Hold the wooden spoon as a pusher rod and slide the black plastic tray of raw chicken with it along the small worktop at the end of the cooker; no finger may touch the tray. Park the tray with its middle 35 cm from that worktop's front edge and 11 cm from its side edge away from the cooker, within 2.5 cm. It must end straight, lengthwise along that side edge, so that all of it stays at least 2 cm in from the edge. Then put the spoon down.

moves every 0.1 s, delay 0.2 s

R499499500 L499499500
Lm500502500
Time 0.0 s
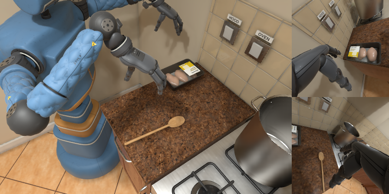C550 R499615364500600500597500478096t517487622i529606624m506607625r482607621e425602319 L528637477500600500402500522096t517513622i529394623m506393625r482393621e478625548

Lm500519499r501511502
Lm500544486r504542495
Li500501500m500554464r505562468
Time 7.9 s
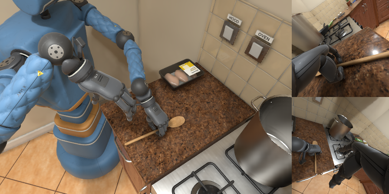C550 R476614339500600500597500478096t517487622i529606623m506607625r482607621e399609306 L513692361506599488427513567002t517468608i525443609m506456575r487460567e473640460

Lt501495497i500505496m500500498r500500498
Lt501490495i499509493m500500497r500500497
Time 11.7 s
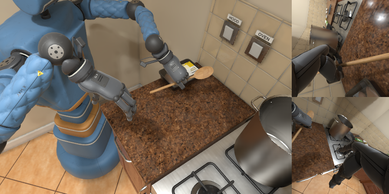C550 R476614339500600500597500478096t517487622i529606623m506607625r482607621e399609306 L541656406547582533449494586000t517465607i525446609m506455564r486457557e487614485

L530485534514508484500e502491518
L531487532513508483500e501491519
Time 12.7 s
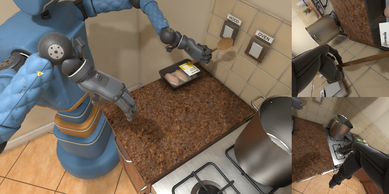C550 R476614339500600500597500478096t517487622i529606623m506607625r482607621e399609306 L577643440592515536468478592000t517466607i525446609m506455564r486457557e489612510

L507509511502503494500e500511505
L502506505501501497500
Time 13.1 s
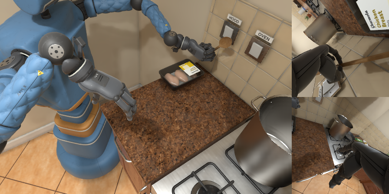C550 R476614339500600500597500478096t517487622i529606623m506607625r482607621e399609306 L584646447595499530471477593000t517466607i525446609m506455564r486457557e489617517

L499498501499500500500
hold
hold
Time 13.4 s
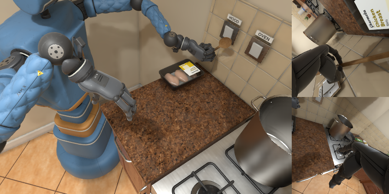C550 R476614339500600500597500478096t517487622i529606623m506607625r482607621e399609306 L584646447595499530470476593000t517466607i525446609m506455564r486457557e489618517

L498507501500499501500
L498515501500498503500
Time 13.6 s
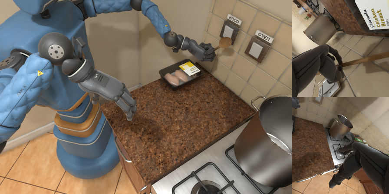C550 R476614339500600500597500478096t517487622i529606623m506607625r482607621e399609306 L584646447595499530470477593000t517466607i525446609m506455564r486457557e489618517

L498519501500498503500
L497518500501498503500
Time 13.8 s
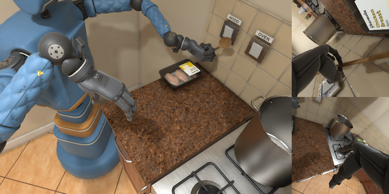C550 R476614339500600500597500478096t517487622i529606623m506607625r482607621e399609306 L584647447595499531470477593000t517466607i525446609m506455564r486457557e489619517

L492515498
L489508496500499501500
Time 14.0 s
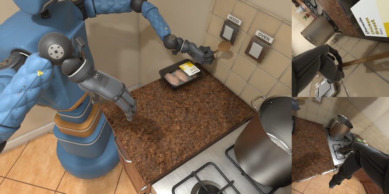C550 R476614339500600500597500478096t517487622i529606623m506607625r482607621e399609306 L583651447595502532469476592000t517466607i525446609m506455564r486457557e489621516

L491503497499498502500
L495500498498497504500
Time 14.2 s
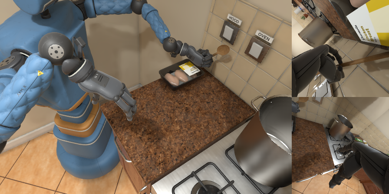C550 R476614339500600500597500478096t517487622i529606623m506607625r482607621e399609306 L582655446594503533469474591000t517466607i525446609m506455564r486457557e489622515

L498499500498495507500
L499498500497493509500
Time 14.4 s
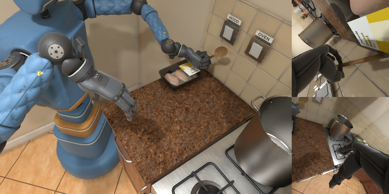C550 R476614339500600500597500478096t517487622i529606623m506607625r482607621e399609306 L580657446594505534468475591000t517466607i525446609m506455564r486457557e489623514

L500497501496492510500e501490485
L500497501496492510500
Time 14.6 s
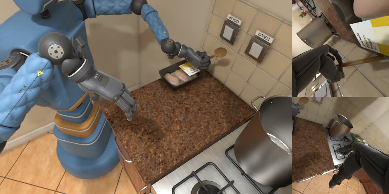C550 R476614339500600500597500478096t517487622i529606623m506607625r482607621e399609306 L580657445592510538466474590000t517466607i525446609m506455564r486457557e490622513

L499498500497493509500
L497498499498494507500
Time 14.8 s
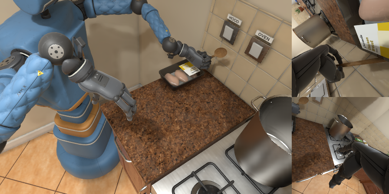C550 R476614339500600500597500478096t517487622i529606623m506607625r482607621e399609306 L580657446589518543462474589000t517466608i525446609m506455564r486457557e490619510

L491498497499497504500
L486498493499499502500
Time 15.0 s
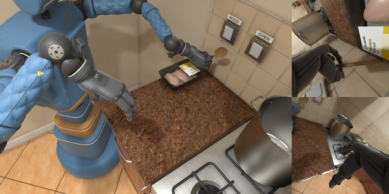C550 R476614339500600500597500478096t517487622i529606623m506607625r482607621e399609306 L580657445585525547459473587000t517466608i525446609m506455564r486457557e490618507

L484498492
L484498492499499500500
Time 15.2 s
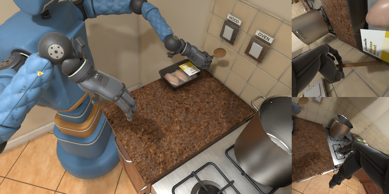C550 R476614339500600500597500478096t517487622i529606623m506607625r482607621e399609306 L579657445583528549458472586000t517467608i525446609m506455564r486457557e490617506

L485498492
L485499492
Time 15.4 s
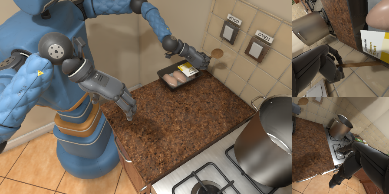C550 R476614339500600500597500478096t517487622i529606623m506607625r482607621e399609306 L576657443582528549458472587000t517467608i524447609m506455564r486457557e490617506

L486499493
L489499495
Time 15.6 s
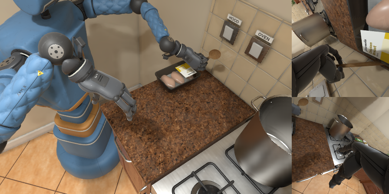C550 R476614339500600500597500478096t517487622i529606623m506607625r482607621e399609306 L573657441582528549458473586000t517467608i524447609m506455564r486457557e490617506

L493498498
hold
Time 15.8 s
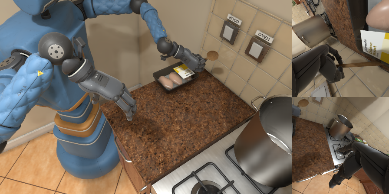C550 R476614339500600500597500478096t517487622i529606623m506607625r482607621e399609306 L570657439582528549458473586000t516467609i524447609m506455564r486457557e490617505

hold
L499499501
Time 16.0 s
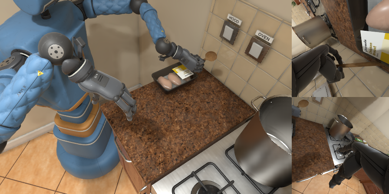C550 R476614339500600500597500478096t517487622i529606623m506607625r482607621e399609306 L569657439583528549458473586000t516467609i524447609m506455564r486457557e490617505

hold
hold
